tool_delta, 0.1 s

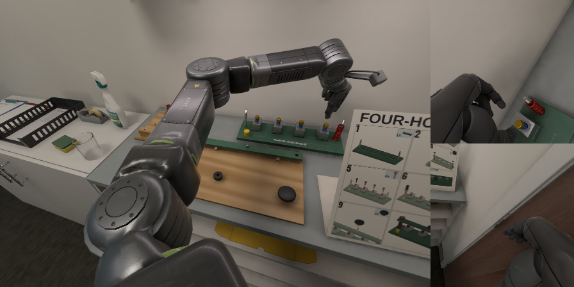R 448 182 -259, 0 100 0, 88 0 47, 96, tips 15 -12 123, 21 106 124, 4 106 125, -13 107 122, -28 104 102. L 360 365 542, 1 100 3, -75 3 -66, 20, tips 15 -23 125, 15 -71 125, 6 -44 71, -10 -41 61, -21 -39 56. Base. Head 62 39. Camera 492, -5 66 75, 100 7 0

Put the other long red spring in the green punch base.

R501500499500500500500 L451526497499501495501t500500500i500500500m500500502r500500501l500500502 B500500500 E499500
